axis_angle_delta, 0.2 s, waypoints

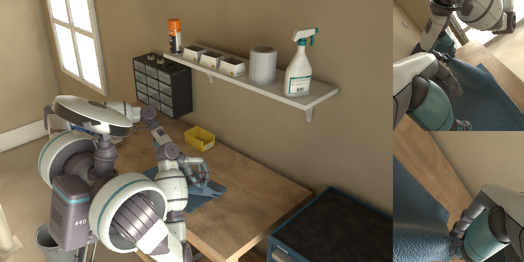R 578 76 126, 9 -42 -90, 100 1 10, 5, tips 20 38 155, 31 65 156, 6 61 155. L 567 330 134, 1 -20 -98, 0 98 -20, 50, tips 22 -23 153, 30 -93 154, 6 -94 155. Camera -391 -1009 1255, 57 65 -50, 74 -67 -3

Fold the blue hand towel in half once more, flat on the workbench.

right position: 0.1 0.4 0.3; rotation: -1.00 -0.02 0.00 4.0; gripper: 0.0; thumb: 0.1 0.9 -0.2; index: -0.1 -0.6 -0.2; middle: 0.0 -0.2 -0.1
left position: 0.0 0.0 0.0; gripper: 5.1; thumb: 0.0 0.0 0.0; index: 0.0 0.0 0.0; middle: 0.0 0.0 0.0
